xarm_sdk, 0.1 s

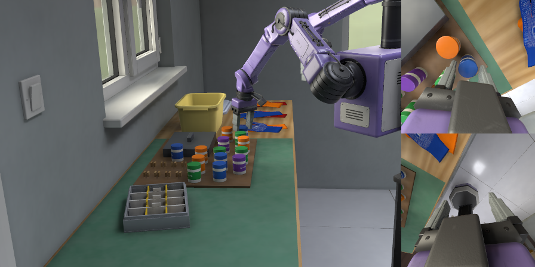R 513 -152 241, 0 0 -100, 0 -100 0, 94. L 593 166 69, 16 0 -99, -2 -100 0, 54. Base. Camera -914 1364 604, 80 -53 -28, -56 -83 -5
right.set_servo_cartesian([512.7, -151.5, 240.9, -180.0, 0.0, 0.0])
right.set_gripper_position(850)
left.set_servo_cartesian([592.9, 165.7, 69.5, 180.0, -9.1, -0.9])
left.set_gripper_position(486)
base.move(0.0, 0.0, 0.0)

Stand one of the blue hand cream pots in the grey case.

left.set_servo_cartesian([592.9, 165.7, 69.3, 179.9, -9.0, -0.8])
left.set_gripper_position(125)
base.move(-0.1, 0.0, 0.0)
